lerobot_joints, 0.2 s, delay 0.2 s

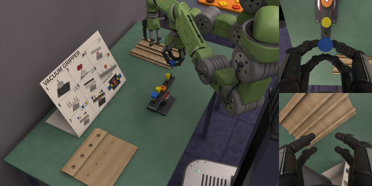R joints 25 4 68 25 140 119 -13, 526 -409 129, 0 0 -100, -61 79 0, 43, tips 18 -30 146, 18 29 146, -18 30 146, -18 -29 146. L joints -54 5 66 37 53 -139 -85, 369 -199 191, 0 0 -100, 98 -22 0, 22, tips 18 18 146, 18 -19 146, -18 -5 145, -18 5 145. Torso joints 802. Base. Camera 227 949 1130, 18 -68 -71, -97 -26 0
{"right_j1.pos": 25.3, "right_j2.pos": 4.4, "right_j3.pos": 67.7, "right_j4.pos": 24.5, "right_j5.pos": 139.7, "right_j6.pos": 118.9, "right_j7.pos": -13.4, "right_grip.pos": 34, "right_thumb_x.pos": 18.4, "right_thumb_y.pos": -29.6, "right_thumb_z.pos": 146.3, "right_index_x.pos": 18.4, "right_index_y.pos": 29.4, "right_index_z.pos": 146.0, "right_middle_x.pos": -18.4, "right_middle_y.pos": 29.7, "right_middle_z.pos": 146.3, "right_ring_x.pos": -18.4, "right_ring_y.pos": -29.4, "right_ring_z.pos": 146.2, "left_j1.pos": -54.0, "left_j2.pos": 5.5, "left_j3.pos": 66.1, "left_j4.pos": 36.8, "left_j5.pos": 53.0, "left_j6.pos": -138.8, "left_j7.pos": -85.4, "left_grip.pos": 17, "left_thumb_x.pos": 18.3, "left_thumb_y.pos": 18.3, "left_thumb_z.pos": 145.9, "left_index_x.pos": 18.4, "left_index_y.pos": -19.2, "left_index_z.pos": 146.0, "left_middle_x.pos": -18.4, "left_middle_y.pos": -4.5, "left_middle_z.pos": 144.8, "left_ring_x.pos": -18.4, "left_ring_y.pos": 4.8, "left_ring_z.pos": 144.8, "t1.pos": 802.2, "forward.pos": 0.0, "left.pos": 0.0, "turn_left.pos": 0.0}

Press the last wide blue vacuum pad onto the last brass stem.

{"right_j1.pos": 25.3, "right_j2.pos": 4.4, "right_j3.pos": 67.7, "right_j4.pos": 24.5, "right_j5.pos": 139.7, "right_j6.pos": 118.9, "right_j7.pos": -13.4, "right_grip.pos": 34, "right_thumb_x.pos": 18.4, "right_thumb_y.pos": -29.7, "right_thumb_z.pos": 146.3, "right_index_x.pos": 18.4, "right_index_y.pos": 29.5, "right_index_z.pos": 146.0, "right_middle_x.pos": -18.4, "right_middle_y.pos": 29.4, "right_middle_z.pos": 146.2, "right_ring_x.pos": -18.4, "right_ring_y.pos": -28.9, "right_ring_z.pos": 146.1, "left_j1.pos": -53.8, "left_j2.pos": 5.8, "left_j3.pos": 61.4, "left_j4.pos": 38.6, "left_j5.pos": 49.7, "left_j6.pos": -134.1, "left_j7.pos": -88.8, "left_grip.pos": 5, "left_thumb_x.pos": 18.3, "left_thumb_y.pos": -9.7, "left_thumb_z.pos": 131.8, "left_index_x.pos": 18.4, "left_index_y.pos": 21.9, "left_index_z.pos": 121.5, "left_middle_x.pos": -18.4, "left_middle_y.pos": 31.0, "left_middle_z.pos": 118.1, "left_ring_x.pos": -18.4, "left_ring_y.pos": -30.8, "left_ring_z.pos": 118.1, "t1.pos": 802.2, "forward.pos": 0.0, "left.pos": -0.1, "turn_left.pos": 0.0}
